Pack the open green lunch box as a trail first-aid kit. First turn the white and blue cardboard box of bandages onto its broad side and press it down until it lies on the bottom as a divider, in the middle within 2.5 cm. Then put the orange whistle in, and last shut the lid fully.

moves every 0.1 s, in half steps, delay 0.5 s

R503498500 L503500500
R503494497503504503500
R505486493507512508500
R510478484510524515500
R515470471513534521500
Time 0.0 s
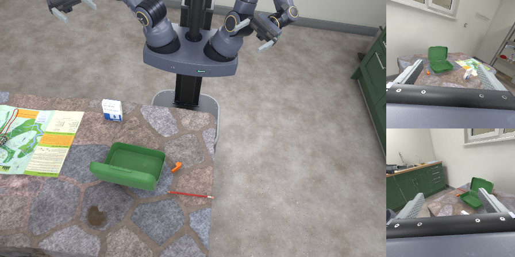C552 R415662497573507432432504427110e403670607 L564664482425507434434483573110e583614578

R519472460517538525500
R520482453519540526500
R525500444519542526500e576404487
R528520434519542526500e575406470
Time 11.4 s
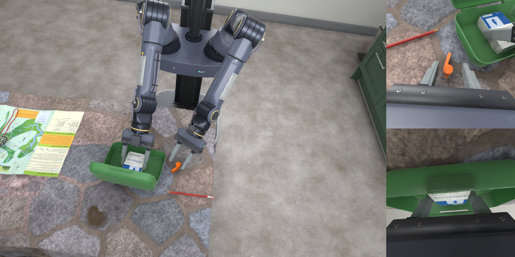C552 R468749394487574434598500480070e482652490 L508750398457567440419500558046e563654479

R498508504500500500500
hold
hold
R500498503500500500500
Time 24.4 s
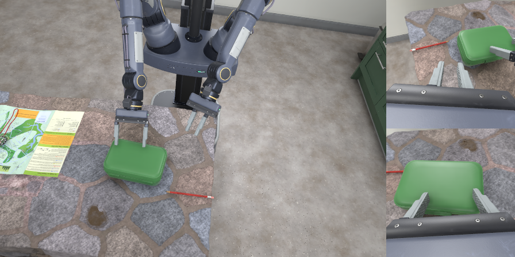C552 R465733406498567426400500503088e460636502 L519716411465566434412500547025e570626502

R484418548 L501498502500500500540
R485418547 L500498503500500500540
R487430540 L501498502499500498540
R491448529 L501500502499500498531
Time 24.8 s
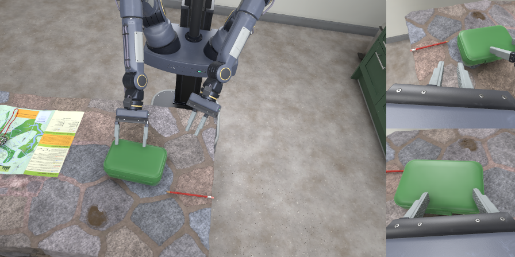C552 R465732407498567426400500503088e460635503 L519716411465567434412500547025e570626502

R494470518 L500500503500500500500
R497486508
hold
hold
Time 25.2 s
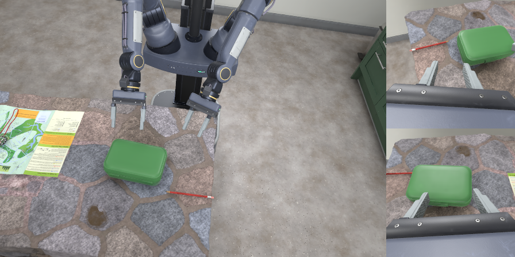C552 R462717416498567426400500503088e462623517 L519716412465567434412500547057e571626502

hold
hold
hold
R502498499
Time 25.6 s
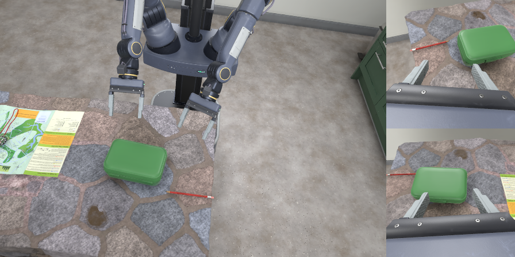C552 R460709420498567426400500503088e465619524 L519716411465567434412500547088e570626502

hold
hold
hold
hold
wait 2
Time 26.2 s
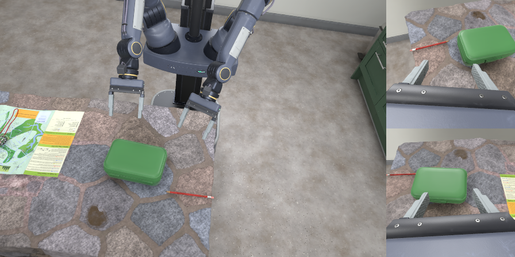C552 R460709420498567426400500503088e465619523 L519716411465567434412500547088e570626502

hold
hold
hold
hold
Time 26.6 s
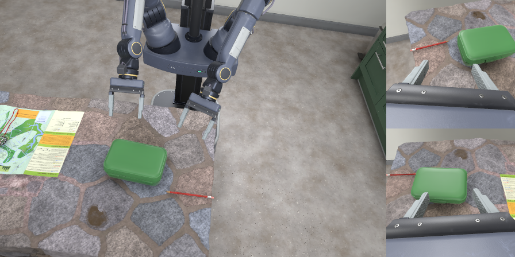C552 R460709420498567426400500503088e465619523 L519716412465567434412500547088e570626502

hold
hold
hold
